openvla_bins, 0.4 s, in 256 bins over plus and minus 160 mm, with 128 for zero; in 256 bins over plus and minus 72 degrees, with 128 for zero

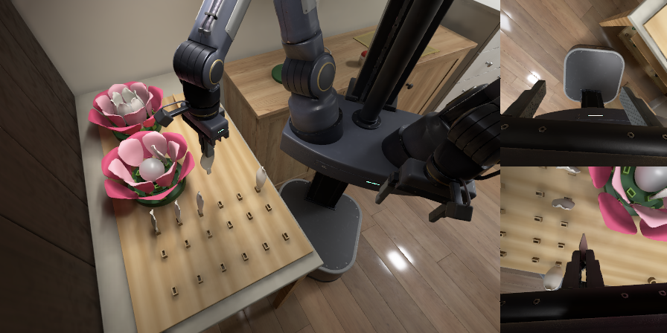R -105 -40 617, -7 63 78, -68 -60 42, 5. L 338 87 540, -1 59 81, -92 -32 22, 100. Base. Camera 684, 2 -59 -80

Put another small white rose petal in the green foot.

99 114 119 127 171 175 14 128 128 128 128 128 128 232 128 128 128
